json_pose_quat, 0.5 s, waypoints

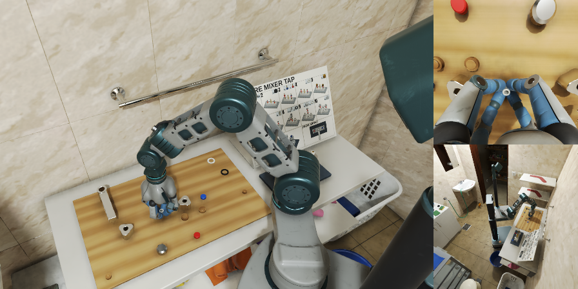R 511 -45 29, 0 0 -100, 98 21 0, 10, tips 0 -13 157, 15 0 157, 0 15 157, -13 0 158. Base. Camera 55 463 916, 34 -66 -67, -88 -47 2
{"arm": {"position": [0.511, -0.045, 0.029], "rotation": [0.000, -0.627, -0.779, 0.001], "gripper": 0.010, "thumb": [0.000, -0.013, 0.157], "index": [0.015, 0.000, 0.157], "middle": [0.000, 0.015, 0.157], "ring": [-0.013, 0.000, 0.158]}, "base": [0.000, 0.000, 0.000]}

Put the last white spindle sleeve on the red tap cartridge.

{"arm": {"position": [0.511, -0.045, 0.041], "rotation": [-0.001, -0.627, -0.779, -0.001], "gripper": 0.000, "thumb": [0.000, -0.007, 0.154], "index": [0.001, 0.000, 0.150], "middle": [0.000, 0.005, 0.151], "ring": [-0.001, 0.000, 0.152]}, "base": [0.001, 0.000, 0.000]}
